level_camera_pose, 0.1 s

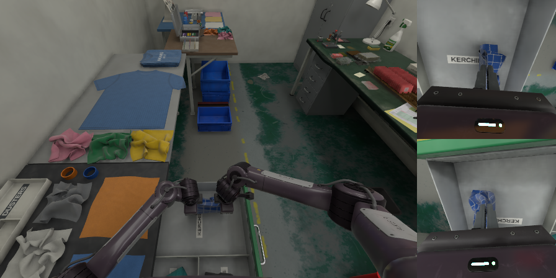R 68 763 291, 0 99 16, 4 15 -99, 2. L -69 764 285, -1 99 15, -4 -15 99, 3. Base. Head 0 49. Camera 1524, 0 75 66, 100 0 0
R517691323500599516504515401002 L483691321499599515496485599003 B500500500 E500500

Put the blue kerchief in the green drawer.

R517695318500599514504514401004 L483695317500599514496486599003
